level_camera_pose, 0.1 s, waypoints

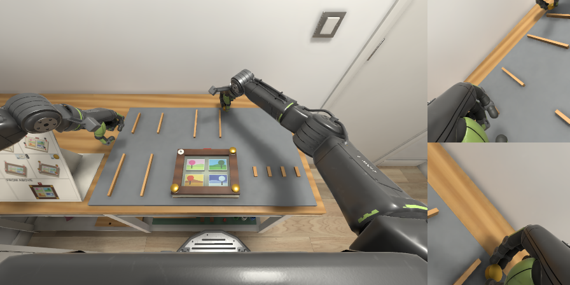R 56 526 588, 1 100 0, -29 0 96, 19, tips 15 28 125, 23 62 125, 6 63 126, -10 40 62, -21 40 56. L -325 434 342, 0 100 -1, -25 -1 -97, 14, tips 17 -26 106, 17 -67 108, 6 -44 74, -10 -40 66, -21 -39 60. Base. Head 0 54. Camera 570, 0 81 59, 100 0 0
R514631397501600500471500596019t500500500i500500500m500500500r500500500l500500500 L419609335500600499475499403014t500500500i500500500m500500500r500500500l500500500 B500500500 E500500

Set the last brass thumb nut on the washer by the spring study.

R509626387500600500461500592005t501511497i499497499m500493497r500500497l501500500 B499499500 E501500
